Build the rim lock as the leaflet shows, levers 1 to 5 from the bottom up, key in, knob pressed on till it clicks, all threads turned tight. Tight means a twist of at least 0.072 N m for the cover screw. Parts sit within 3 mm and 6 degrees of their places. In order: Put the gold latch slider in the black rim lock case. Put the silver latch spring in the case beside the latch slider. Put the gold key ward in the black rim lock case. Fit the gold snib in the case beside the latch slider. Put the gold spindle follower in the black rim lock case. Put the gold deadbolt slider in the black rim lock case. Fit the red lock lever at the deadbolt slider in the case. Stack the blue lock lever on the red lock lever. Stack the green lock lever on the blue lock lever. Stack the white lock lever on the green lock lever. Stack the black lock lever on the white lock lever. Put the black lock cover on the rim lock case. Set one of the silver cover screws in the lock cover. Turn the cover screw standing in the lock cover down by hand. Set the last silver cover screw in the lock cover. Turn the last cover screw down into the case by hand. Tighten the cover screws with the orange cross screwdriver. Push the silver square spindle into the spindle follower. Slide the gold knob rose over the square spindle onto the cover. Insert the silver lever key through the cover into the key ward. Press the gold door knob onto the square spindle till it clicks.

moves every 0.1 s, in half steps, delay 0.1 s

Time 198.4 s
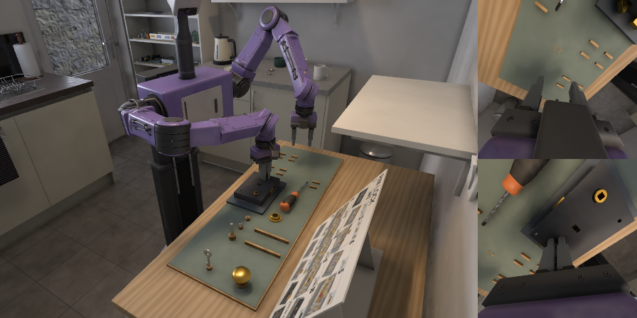C530 R520656483500600500404501472008e456583431 L558642521500600500401500514052e533535582

R500502500500646500500e503454515
R498502499500646500500
R498502499500646500500
R498502499500646500500e504446525
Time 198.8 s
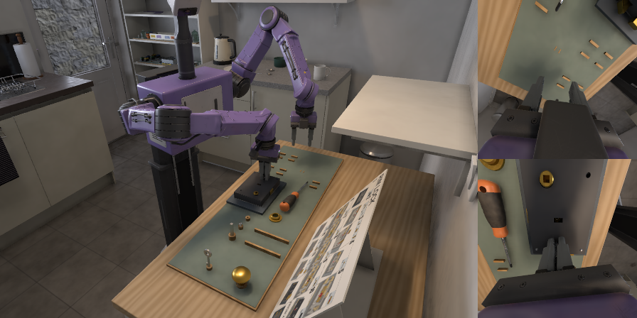C530 R520656483500600500413500550008e456575434 L558642521500600500401500514052e533535582

R498502499500646500500
R498502499500638500500e504450530
R498502499500600500500
R498502499500558500500
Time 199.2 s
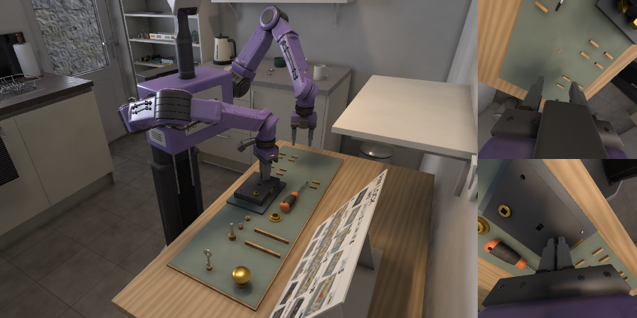C530 R520656483500600500473500596008e457567439 L558642521500600500401500514052e533535582

R500502500
hold
hold
hold
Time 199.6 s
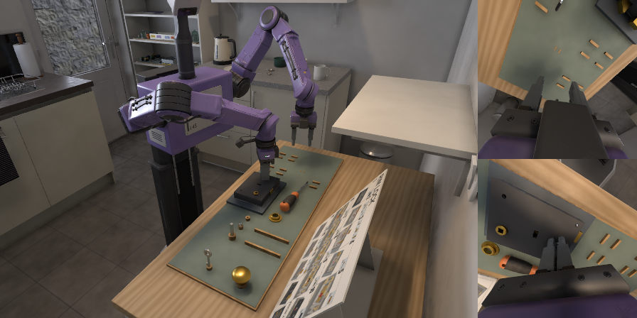C530 R520656483500600500490500599008e457565440 L558642521500600500401500514052e533535582

R500502500500500500510
R500502500500500500505
hold
hold
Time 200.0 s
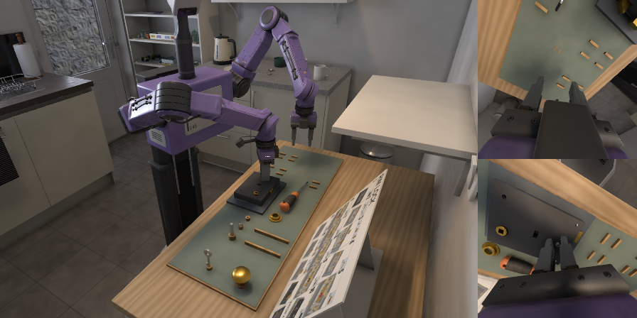C530 R520656483500600500490500600013e457565440 L558642521500600500401500514052e533535582

R500498500
R500484500
R497468496500494500508
R490456474500470500500e468496475
R477456446500442500500e448510453
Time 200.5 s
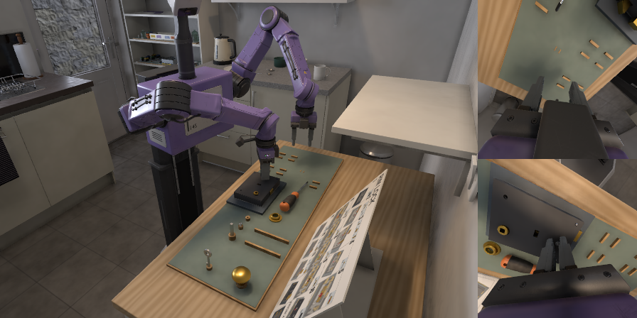C530 R520653482500600500489500599021e455564439 L558642521500600500401500514052e533535582

R466472417500416500500e432530432
R462490401500400500500e424544428
R457504393499392502500e421556428
R455510392499388502500
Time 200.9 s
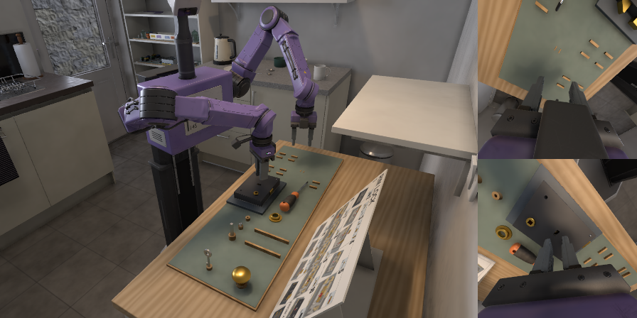C530 R515649470501600500447500585021e444570428 L558642521500600500401500514052e533535582

R455512392499386502500
R455514392499386502500e419560452
R456514391500386500500
R455514392500388500500
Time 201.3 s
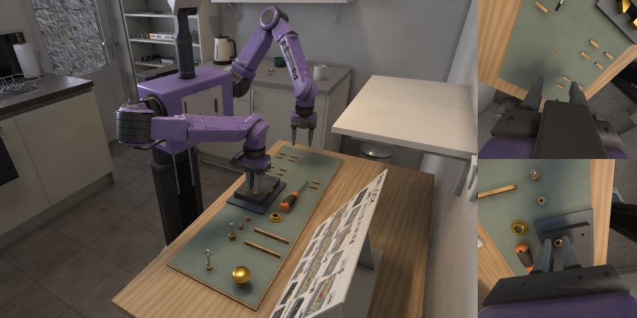C530 R508651453500600501408500538021e431579419 L558642521500600500401500514052e533535582

R455514392498388499500
R456514398498392499500e430546482
R462516408497404501500e439542486
R468518422499420502500e450538491
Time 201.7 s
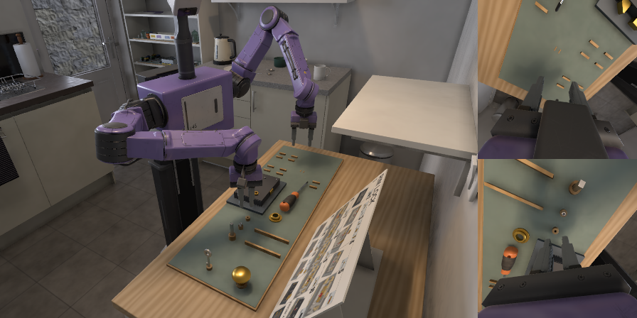C530 R501653436501600501402501479021e419587416 L558642521500600500401500514052e533535582

R479522447499446502500
R487522470500468500500
R495516488
hold
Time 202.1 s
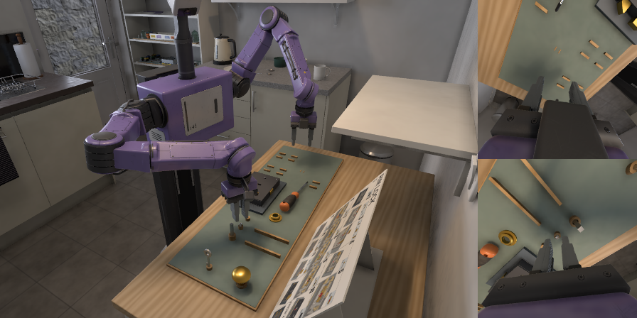C530 R498656428500600501413500451021e415590415 L558642521500600500401500514052e533535582

hold
hold
hold
R502512501
R503524504
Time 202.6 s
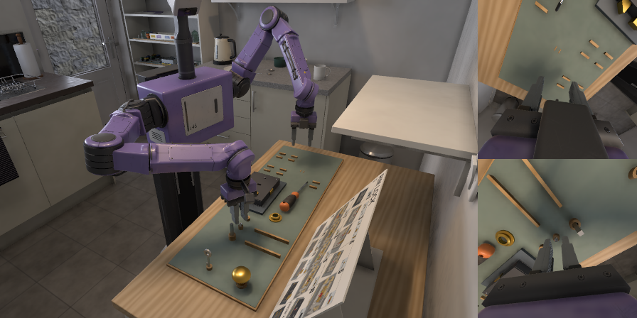C530 R497657428500600500414500450021e415591415 L558642521500600500401500514052e533535582

R504530505
R503528504
R502518501
hold
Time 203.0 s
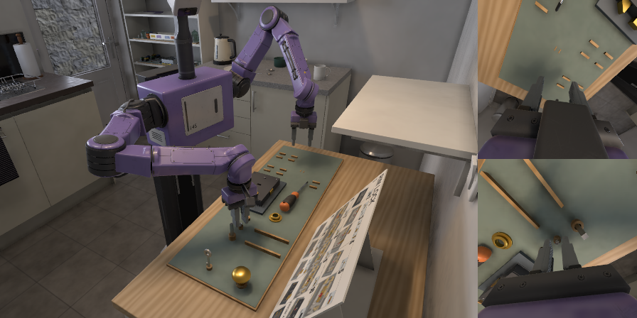C530 R498661428500600500413500450021e416592415 L558642521500600500401500514052e533535582

hold
hold
R499500502500500500479
hold
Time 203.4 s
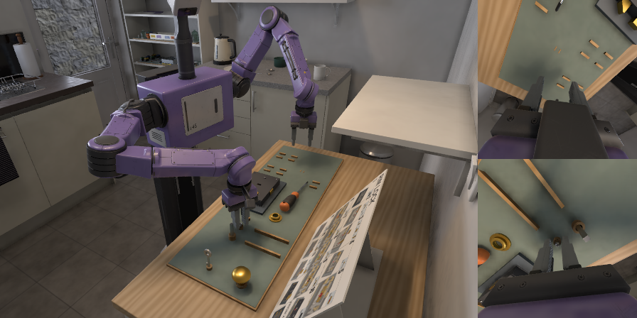C530 R498662428500600500413500450009e416592415 L558642521500600500401500514052e533535582

R500500500
hold
hold
hold
R500482500
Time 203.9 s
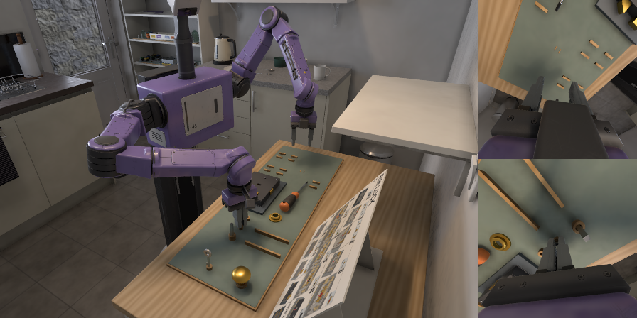C530 R498662428500600500413500450007e416592415 L558642521500600500401500514052e533535582

R500464504500492500500
R500448525500464500500
R499446550500430500500e508486502
R500454569500404500500e509498500
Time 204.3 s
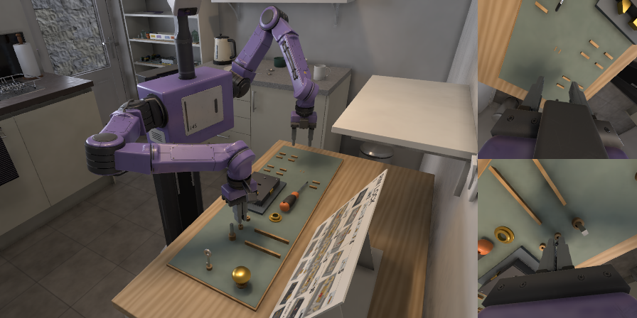C530 R498655431500600500422501437007e416590415 L558642521500600500401500514052e533535582

R500464578499390502500e518502501
R501472581500384500500e524506502
R500476582500382500500e524504502
R500478582500382500500e529508502
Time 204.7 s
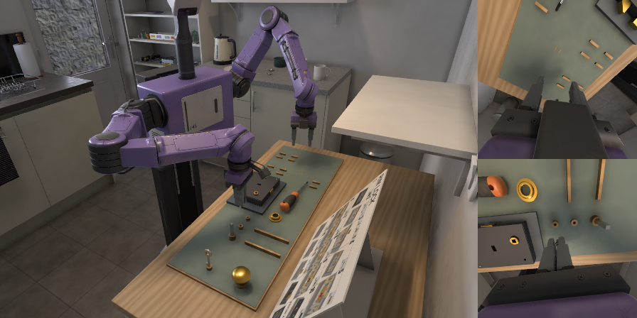C530 R498650444500600500473500404007e419590416 L558642521500600500401500514052e533535582

R499478584500382500500e532506504
R500478582500382500500e538512505
R500484582502384501500
R500498573502396501500
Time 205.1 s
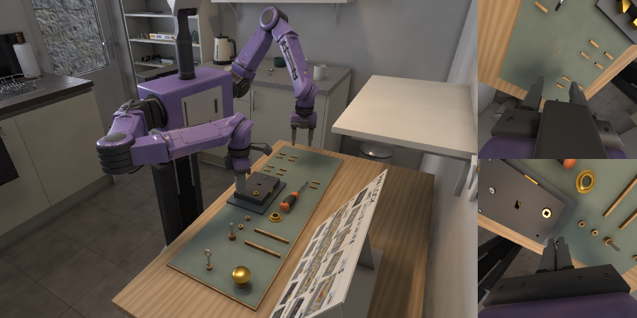C530 R498647457500600500537500407007e425592416 L558642521500600500401500514052e533535582

R501514560500412500500
R500524541500442500500
R499526522500468500500
R500520509
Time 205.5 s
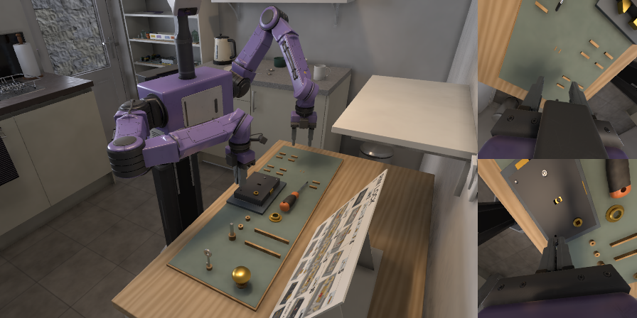C530 R498649465500600500569500428007e429595417 L558642521500600500401500514052e533535582

hold
hold
hold
hold
R500502500
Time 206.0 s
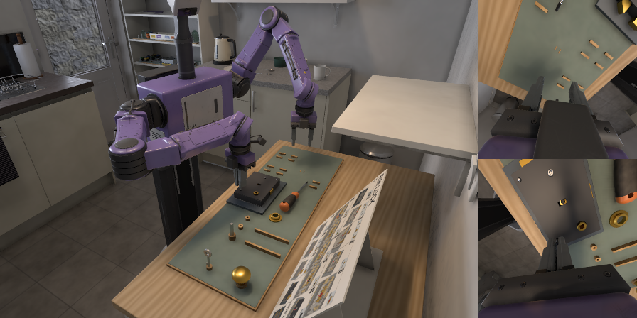C530 R498651465500600500571500429007e429596417 L558642521500600500401500514052e533535582

R500504500
R500510500
R500514500
R500512500
hold
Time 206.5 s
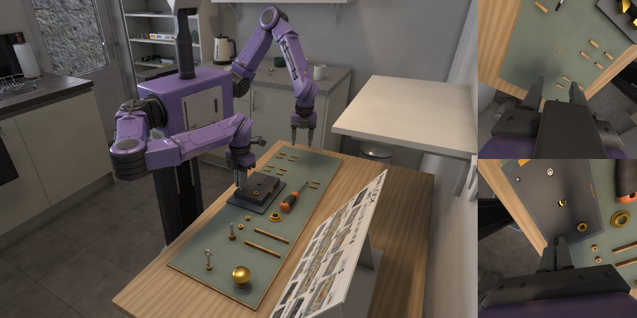C530 R498652465500600500571500429007e429597417 L558642521500600500401500514052e533535582

hold
hold
R500506500
R500510500e500512500
R500514500e500514500
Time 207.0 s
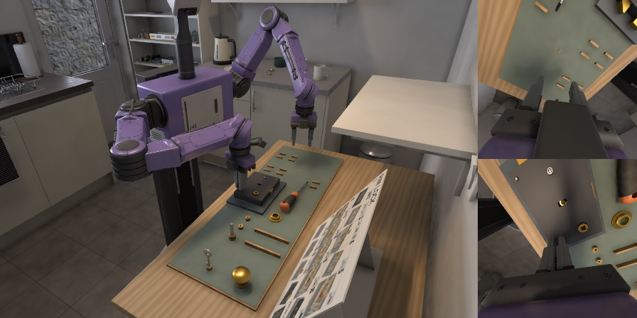C530 R498653465500600500571500429007e429597417 L558642521500600500401500514052e533535582

R500512500e500512500
Re500508500 Le501496498
hold
hold
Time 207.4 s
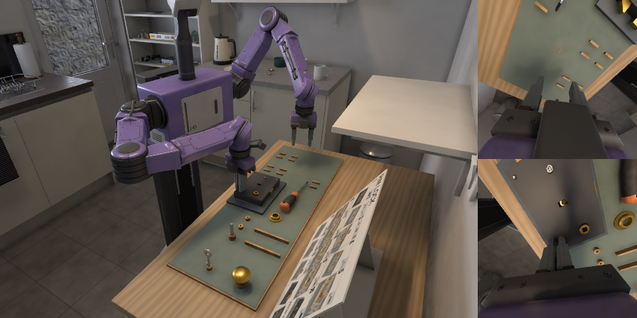C530 R498655465500600500571500429007e429599417 L558642521500600500401500514052e533535582

hold
hold
hold
R500502500500546500500
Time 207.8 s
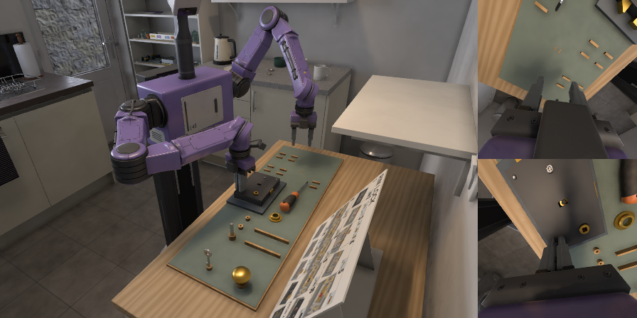C530 R498655465500600500571500429007e429599417 L558642521500600500401500514052e533535582

R500502500500592500500e501478498
R500502500500630500500
R500502500500646500500e500466500
R500502500500650500500
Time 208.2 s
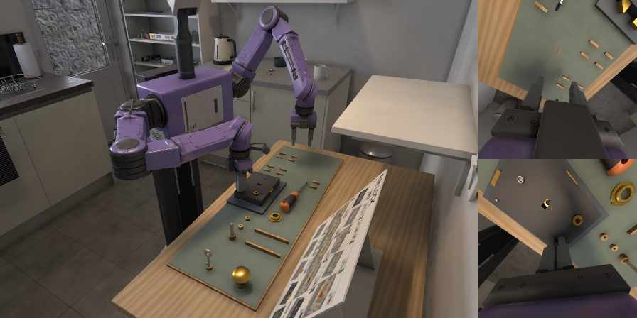C530 R498655465500600500521500402007e429594417 L558642521500600500401500514052e533535582

R500502500500652500500e503460504
R500502500500652500500
R499502502500652500500e504464505
R499502502500652500500
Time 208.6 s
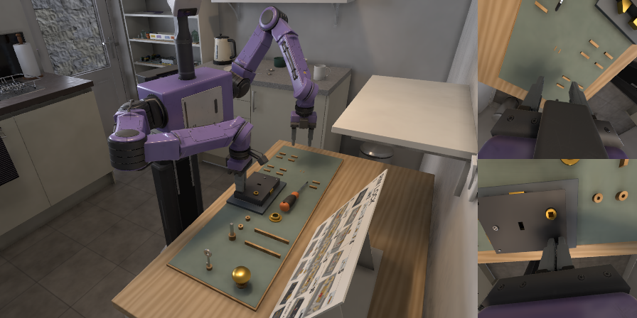C530 R498655465500600500441500419007e430588418 L558642521500600500401500514052e533535582

R499502502500652500500
R499502502500652500500e506458510
R499502502500652500500
R499502502500652500500e505460512
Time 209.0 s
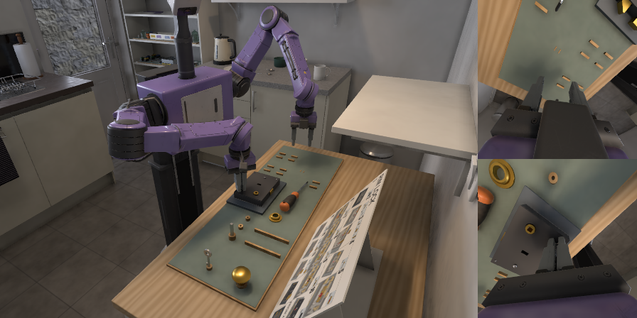C530 R498655465500600500401500489007e430581419 L558642521500600500401500514052e533535582

R501502503500652500500
R501502503500652500500e508460514
R501502503500654500500
R502502501500654500500e507458516
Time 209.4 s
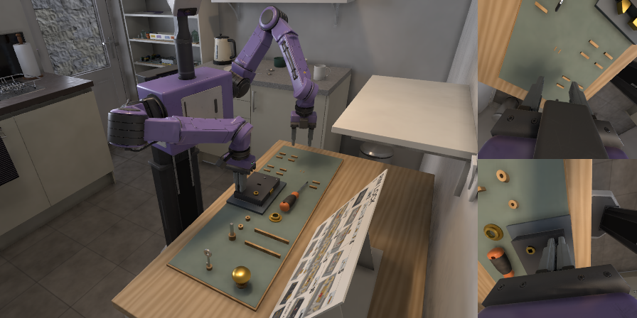C530 R498655465500600500425500566007e431574421 L558642521500600500401500514052e533535582

R502502501500652500500
R502502501501652498500e509454521
R502502501501652498500
R502502501501652498500e509450528
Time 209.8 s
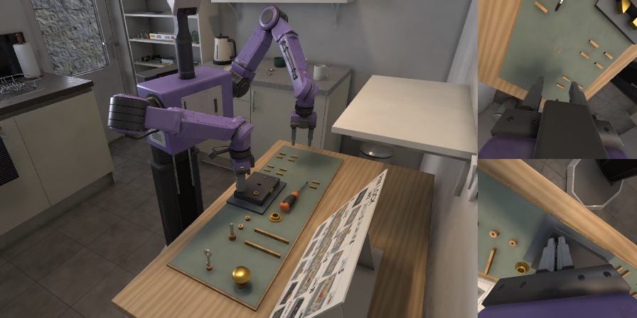C530 R498655465500600500499500600007e433566425 L558642521500600500401500514052e533535581

R502502501500652500500
R502502501500652500500e512448536
R502502501500652500500
R502502501500654500500e514446545
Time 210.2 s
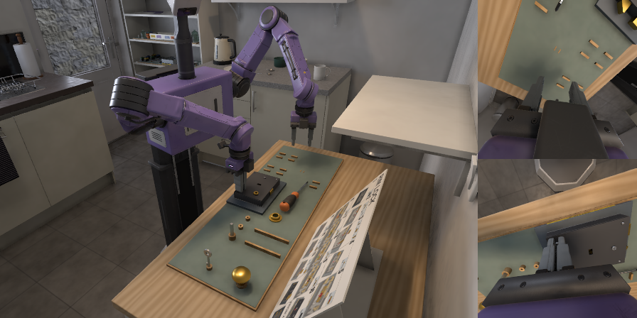C530 R498655465500600500573500568007e435557430 L558642521500600500401500514052e533535582

R500502500500654500500
R500502500500652500500e518446554
R500502500500652500500
R499502502500652500500e527434586
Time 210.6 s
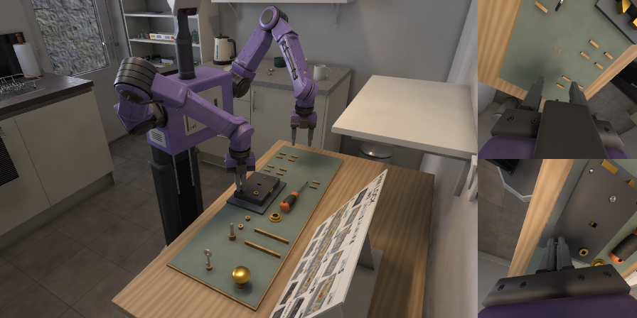C530 R498655465500600500600500491007e437549439 L558642521500600500401500514052e533535582

R500502500500644500500e536426616
R500502500498606499500
R500502500498562499500
hold
